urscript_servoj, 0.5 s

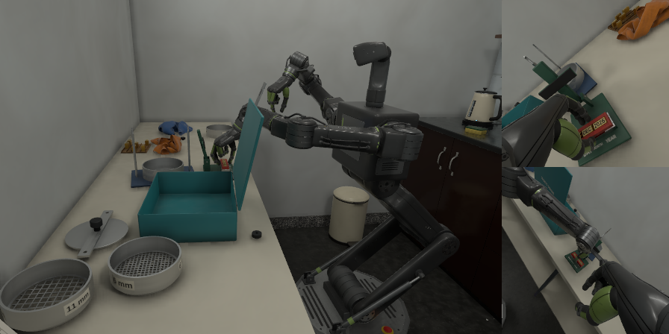R joints -10 107 58 131 112 -82 38, 312 -247 235, 1 -1 -100, 94 33 0, 13, tips 15 27 124, 15 67 126, 7 43 74, -10 40 66, -22 39 60. L joints 94 -11 -89 63 58 -82 75, 551 -156 48, 0 0 -100, -100 1 0, 28, tips 14 -24 124, 22 -67 125, 6 -68 125, -10 -43 56, -22 -42 51. Torso joints 303. Base. Camera 713 1080 477, -20 -92 -34, -98 21 3
servoj([-0.1706, 1.8642, 1.0109, 2.2851, 1.9631, -1.4244, 0.6584]) # right
rq_move(219) # right
set_thumb([0.015, 0.027, 0.124]) # right
set_index([0.015, 0.067, 0.126]) # right
set_middle([0.007, 0.043, 0.074]) # right
set_ring([-0.010, 0.040, 0.066]) # right
set_little([-0.022, 0.039, 0.060]) # right
servoj([1.6381, -0.1958, -1.5449, 1.0926, 1.0051, -1.4314, 1.3136]) # left
rq_move(180) # left
set_thumb([0.014, -0.024, 0.124]) # left
set_index([0.022, -0.067, 0.125]) # left
set_middle([0.006, -0.068, 0.125]) # left
set_ring([-0.010, -0.043, 0.056]) # left
set_little([-0.022, -0.042, 0.051]) # left
set_torso([0.303])
set_base([0.000, 0.000, 0.0000])

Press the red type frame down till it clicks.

servoj([-0.1732, 1.8571, 1.0073, 2.2932, 1.9559, -1.4218, 0.6605]) # right
set_thumb([0.015, 0.028, 0.124]) # right
set_middle([0.006, 0.044, 0.074]) # right
set_ring([-0.010, 0.040, 0.065]) # right
set_little([-0.021, 0.039, 0.060]) # right
servoj([1.8115, -0.1735, -1.4930, 1.1877, 1.1509, -1.5495, 1.3435]) # left
rq_move(121) # left
set_thumb([0.015, -0.014, 0.124]) # left
set_index([0.023, -0.079, 0.126]) # left
set_middle([0.006, -0.080, 0.125]) # left
set_ring([-0.010, -0.039, 0.064]) # left
set_little([-0.021, -0.039, 0.058]) # left
set_torso([0.306])
set_base([0.000, 0.000, -0.0002])
